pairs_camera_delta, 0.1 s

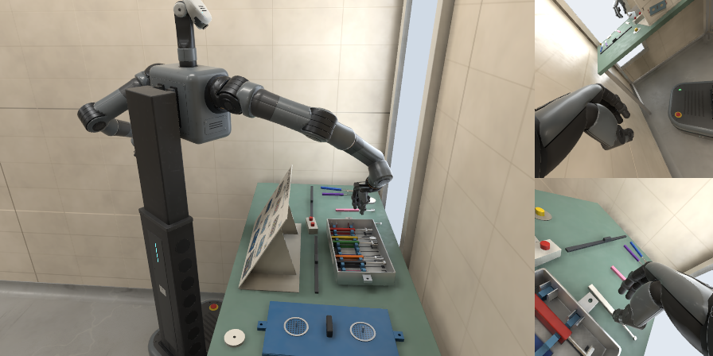R 373 123 1527, 0 92 39, -18 -39 90, 29, tips 16 24 124, 26 70 125, 6 70 124, -13 40 67. L -492 4 1846, 1 91 41, -100 1 1, 19, tips 17 -29 123, 25 -65 124, 6 -64 124, -13 -40 67. Base. Camera 810, -1 -91 -40

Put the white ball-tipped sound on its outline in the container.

R: position x=-12 y=+17 z=+12 rotation rx=+0.6 ry=+9.0 rz=+3.7 grip=+6 thumb thumb_x=+0 thumb_y=-3 thumb_z=+0 index index_x=+1 index_y=+3 index_z=+0 middle middle_x=+0 middle_y=+3 middle_z=+0 ring ring_x=+0 ring_y=+0 ring_z=+0 | L: position x=+0 y=+0 z=+0 grip=+1 thumb thumb_x=+1 thumb_y=+0 thumb_z=+0 index index_x=+0 index_y=+0 index_z=+0 middle middle_x=+0 middle_y=+0 middle_z=+0 ring ring_x=+0 ring_y=+0 ring_z=+0 | base forward=+0 left=+0 turn_left=+0.0
